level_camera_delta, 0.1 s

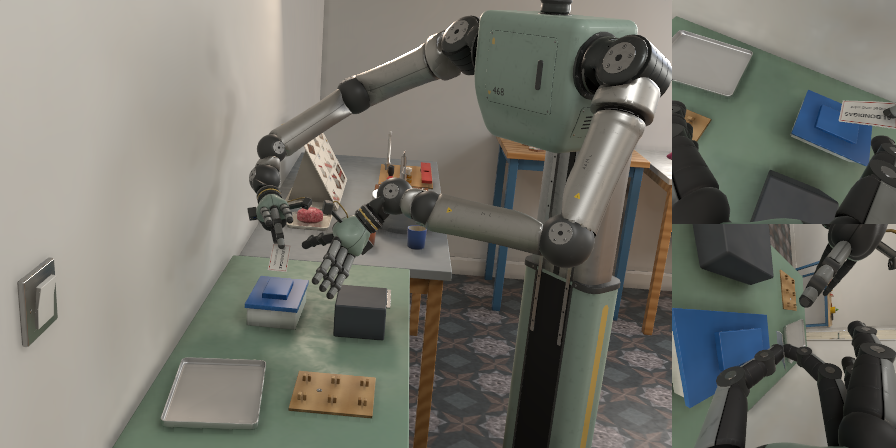R -94 600 1687, 24 41 -88, -5 -90 -44, 0, tips 0 -8 144, 23 78 145, 0 4 146, -23 78 145. L -24 598 1541, -72 68 -11, -22 -7 97, 126, tips 0 102 125, 23 -102 129, 0 -102 129, -23 -102 129. Base. Camera 754, 2 31 95, 100 -5 0

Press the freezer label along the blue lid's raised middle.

R499521489499500501500t500508496i500500500m500480489r500500500 L499524500500500500500t500500500i500500500m500500500r500500500 B500500500
